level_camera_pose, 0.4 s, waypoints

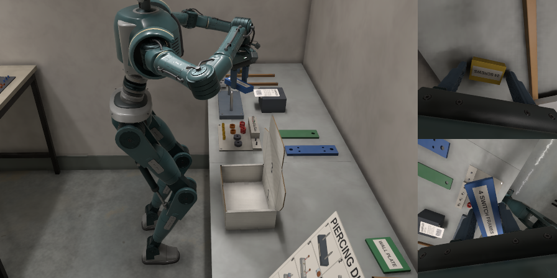R 109 612 1312, 0 100 0, -77 0 -64, 42. L 182 867 2074, 0 100 0, -49 0 -87, 77. Base. Camera 889, 0 55 84, 100 0 0
R527653578500600500423500436042 L545717768500600500451500413077 B500500500

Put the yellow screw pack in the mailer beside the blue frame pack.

R527653578500600500423500436039 L545719768501600500452500412071
